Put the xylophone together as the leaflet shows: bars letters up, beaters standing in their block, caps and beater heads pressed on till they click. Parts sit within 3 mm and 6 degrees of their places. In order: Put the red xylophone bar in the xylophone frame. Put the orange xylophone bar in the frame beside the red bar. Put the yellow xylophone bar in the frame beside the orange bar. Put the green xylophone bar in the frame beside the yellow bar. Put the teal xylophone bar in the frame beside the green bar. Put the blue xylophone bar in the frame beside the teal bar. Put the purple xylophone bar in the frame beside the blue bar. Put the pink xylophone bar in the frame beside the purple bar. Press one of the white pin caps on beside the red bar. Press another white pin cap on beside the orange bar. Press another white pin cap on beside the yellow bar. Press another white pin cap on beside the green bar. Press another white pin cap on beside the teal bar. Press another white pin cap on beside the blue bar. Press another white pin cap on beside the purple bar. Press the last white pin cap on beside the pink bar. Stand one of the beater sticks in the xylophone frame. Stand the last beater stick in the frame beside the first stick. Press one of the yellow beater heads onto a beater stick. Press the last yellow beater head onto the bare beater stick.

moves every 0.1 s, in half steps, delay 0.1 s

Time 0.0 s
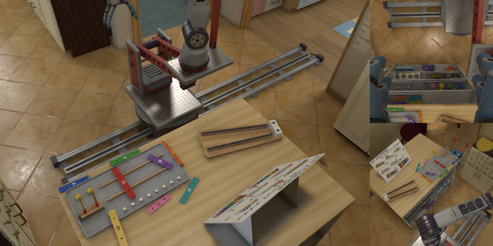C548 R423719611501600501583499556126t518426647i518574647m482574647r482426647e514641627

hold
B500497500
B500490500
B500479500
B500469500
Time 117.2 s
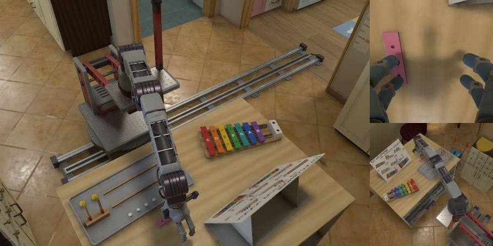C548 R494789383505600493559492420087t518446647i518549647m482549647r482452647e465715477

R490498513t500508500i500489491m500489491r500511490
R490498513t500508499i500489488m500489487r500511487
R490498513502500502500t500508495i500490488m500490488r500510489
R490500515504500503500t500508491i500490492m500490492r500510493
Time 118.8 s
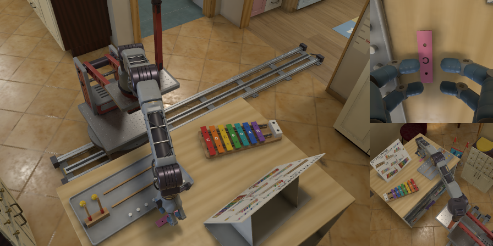C548 R487790393500600499559500419026t518478631i518521630m482520630r482480630e462702482

R495504507
R495504507
R495506505
R497506504
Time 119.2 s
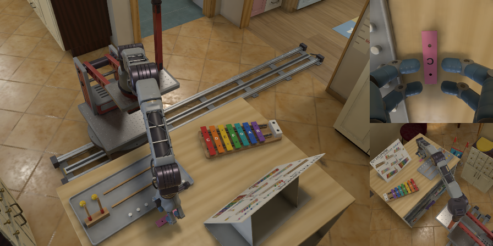C548 R486791395500600500559500419027t518479631i518521631m482521631r482479631e462701482

R497506504
hold
hold
hold
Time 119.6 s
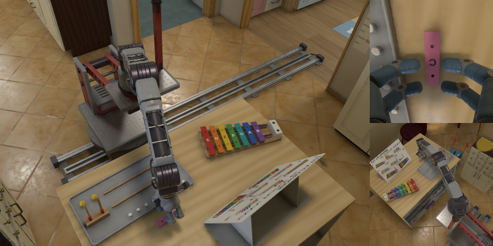C548 R485792395500600500559500419027t518479631i518521631m482521631r482479631e462700483

R500508498
R500518498
R502528498
R502528498
R502528498
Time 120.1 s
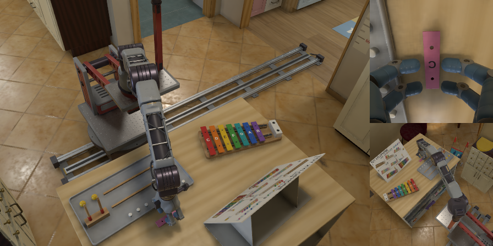C548 R485796395500600500559500419027t518479631i518521631m482521631r482479631e462703481

R500524500
R500524500
R500518500
R500512500
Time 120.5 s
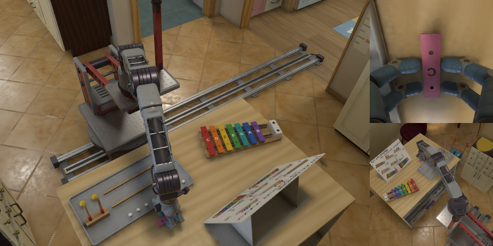C548 R486801395500600500559500419027t518479631i518521631m482521631r482479631e463705480

hold
hold
hold
Rt500504500i500496500m500496500r500503500
R500498500t500506500i500495500m500495500r500505500
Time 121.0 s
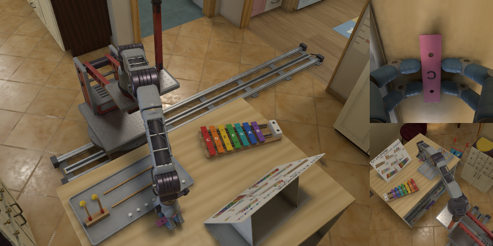C548 R486802395500600500559500419025t518480630i518520631m482520631r482480631e463705480

Ri500495500m500495500r500505500
Rt500500499i500498499m500498499r500502499
Rt500502498i500494497m500494497r500505497
Rm500495497
hold
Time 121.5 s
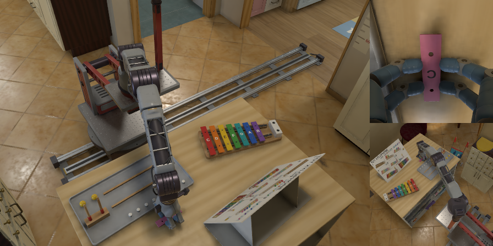C548 R486802395500600500559500419020t518482630i518518630m482518630r482482630e463705480

Rm500495497
Rt500503498i500494497m500494497r500506497
R500500500t500504498i500493497m500493497r500507497
R500492500i500492496m500492496r500508496
R504480503
R511472510500502500500t500506497i500490495m500490495r500510495
R521474521500506500500
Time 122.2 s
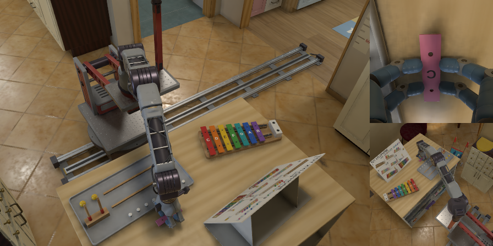C548 R486798396500600500559500419020t518482630i518518630m482518630r482482630e463703482

R534478533500510500500i500489494m500489494r500511494
R545480540500514498500t500507496i500488494m500488494r500512494
R554484550502520498500
R561486559502526500500
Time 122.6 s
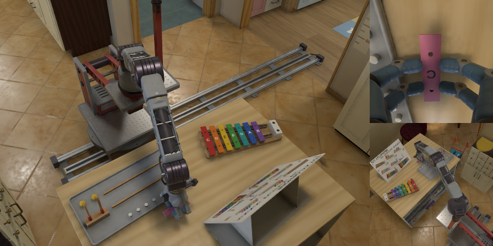C548 R496794405500600500550500413020t518482630i518518630m482518630r482482630e467695487

R566488564500530500500
R570488566500532500500
R570488566500534500500
R570488566502538500500
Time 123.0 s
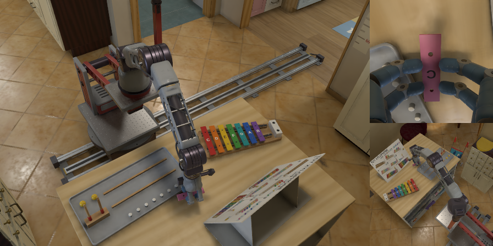C548 R510791419500600499527500404020t518482630i518518630m482518630r482482630e474687496

R570488566502540498500
R570490566500540498500
R570488566500542500500
R570490566502544500500
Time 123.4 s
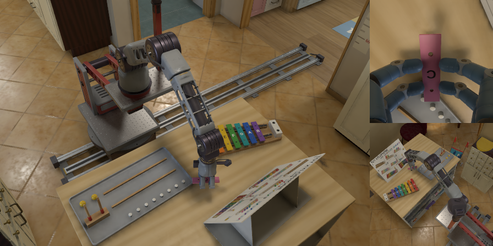C548 R525789433500600500497500400020t518482630i518518630m482518630r482482630e481682504

R570488566502544498500
R570490566502546498500
R569488568502546500500
R570490566500546500500
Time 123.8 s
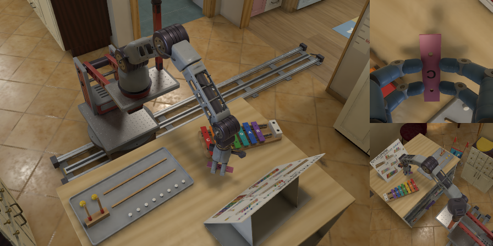C548 R541787448500600500463500407020t518482630i518518630m482518630r482482630e488679512

R570488566500544500500
R570490566502544500500
R570490566502544498500
R570492566500544498500
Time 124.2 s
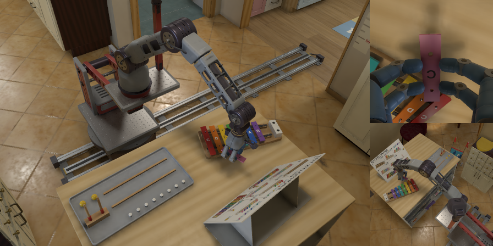C548 R556784462500600500435500424020t518482630i518518630m482518630r482482630e495678520

R570494566500542500500
R569496568502540500500
R569498568502538500500
R570498566500536500500
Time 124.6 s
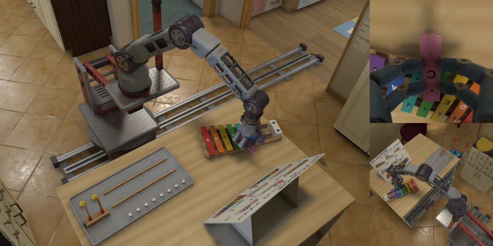C548 R571783477500600500415500448020t518482630i518518630m482518630r482482630e502679527

R570500566500532500500
R572500566500530498500
R568504564502526498500
R561506559502522500500
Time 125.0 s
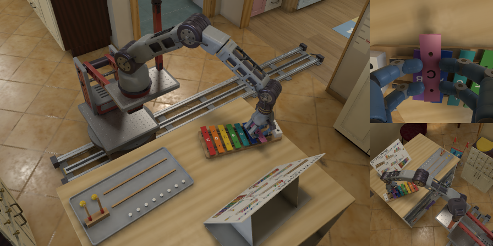C548 R586784491500600500405500468020t518482630i518518630m482518630r482482630e511683533

R550508549500516500500
R537514537500508500500
R523512521
R511508510
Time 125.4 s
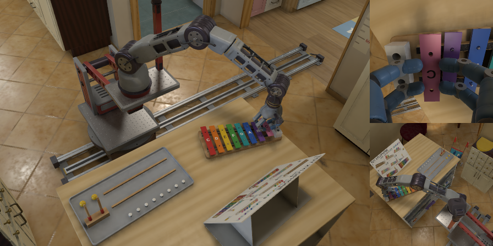C548 R595786500499600500403500476020t518482630i518518630m482518630r482482630e516688537

R504500503500500498500
hold
hold
hold
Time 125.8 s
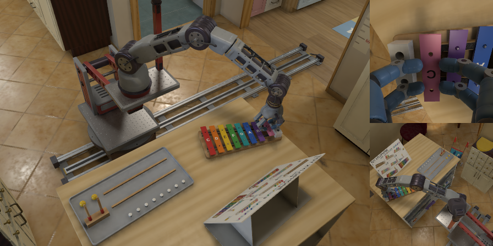C548 R595786500500600501403500476020t518482630i518518630m482518630r482482630e516687537

R498508502
R497516504
R500518502
R500514500
R500512500501500492500
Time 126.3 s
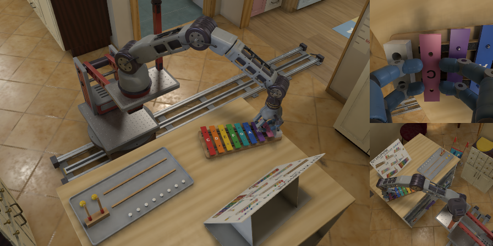C548 R595789500500600501403500476020t518482630i518518630m482518630r482482630e517688537

R498512500504500486500
R498508500504500484500
R498506498504500486500
R498502498501500490500
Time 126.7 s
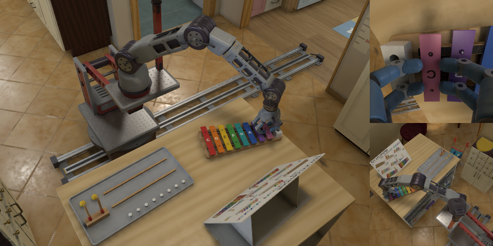C548 R595791500509600503404510476020t518482630i518518630m482518630r482482630e514685536

R498502500
hold
hold
Rt500506497i500491495m500492496r500510495
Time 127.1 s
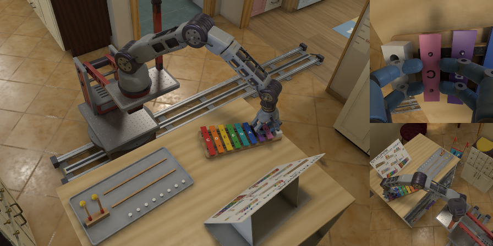C548 R595792500512599503404513476020t518482630i518518630m482518630r482482630e513684536

Rt500502499i500497499m500497499r500503499
Rt500499500i500501500m500501500r500499500
hold
Rt500499500i500502500m500502500r500499500
Rt500498500r500498500
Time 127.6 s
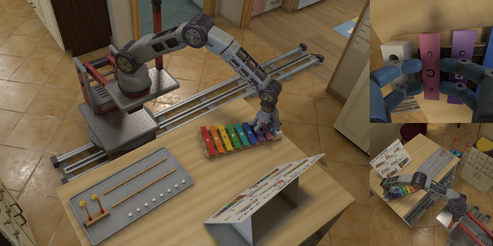C548 R594792500512599503404513476022t518480630i518518630m482518630r482481631e513684536

Ri500503501m500503501
hold
R500496500500500502500i500503501m500503501
R494474497499500506500
R489452492496500512500
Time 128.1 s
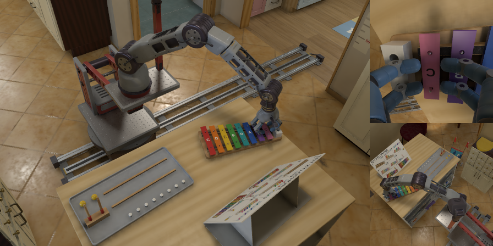C548 R594790500510599503404510476026t518479630i518521631m482521631r482479631e513684536

R484446488496500516500
R482456485496500516500
R485474490497502510500
R494490497
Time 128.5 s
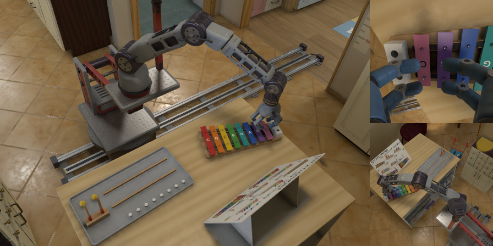C548 R590780497501600500403501476027t518479630i518521631m482521631r482479631e512682537

hold
hold
hold
Rt500494506i500506506m500506506r500494506
Rt500482514i500522515m500522515r500478515
